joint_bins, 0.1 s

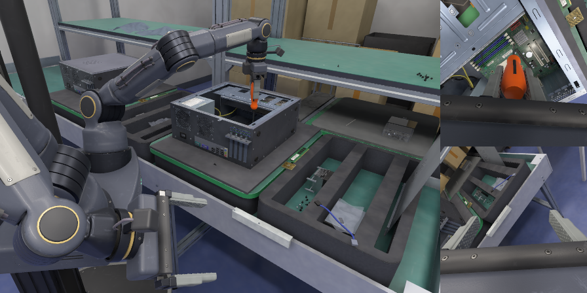R joints 5 -11 -52 127 60 51 87, 351 -385 307, 83 32 -47, 5 -87 -50, 110. L joints -33 64 -96 58 52 94 150, 583 271 327, 3 3 -100, 6 -100 -3, 32. Torso joints 487. Camera 334 -728 672, 11 87 -49, 99 -12 2

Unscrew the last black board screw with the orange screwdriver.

128 128 128 128 128 128 128 255 127 124 136 129 120 124 88 0 128
